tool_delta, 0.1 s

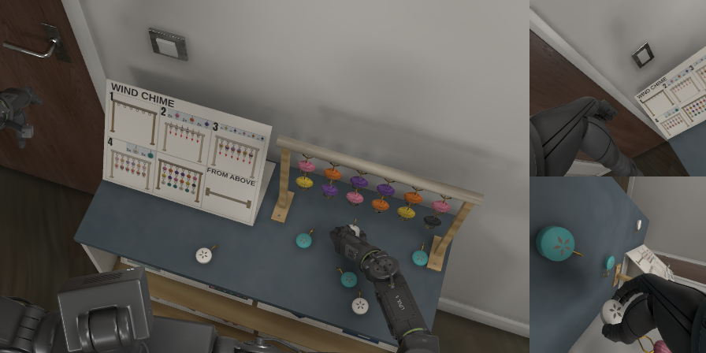R 213 1607 645, 22 56 80, -98 14 17, 33, tips 12 16 104, 20 62 106, 6 62 105, -9 35 47, -18 35 42. L -467 1218 726, 0 100 0, -15 0 -99, 81, tips 13 10 103, 18 -89 104, 3 -90 105, -11 -90 102, -24 -88 86. Base. Camera 2455, 0 90 44, 100 0 0

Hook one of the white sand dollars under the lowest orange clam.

R482479505507476498485t501515497i499492498m500493498r500500500l500500500 L500500500 B500500500
